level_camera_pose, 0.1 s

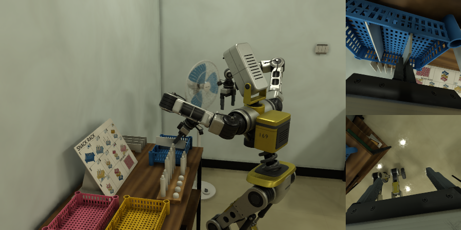R 346 623 2051, 0 100 0, 67 0 74, 110. L 11 749 1775, -57 81 12, -21 0 -98, 3. Base. Camera 867, 0 32 95, 100 1 0
R587656763500600500567500574110 L503687694443581512479500402003 B500500500

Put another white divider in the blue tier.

L502691694449586511479500402000
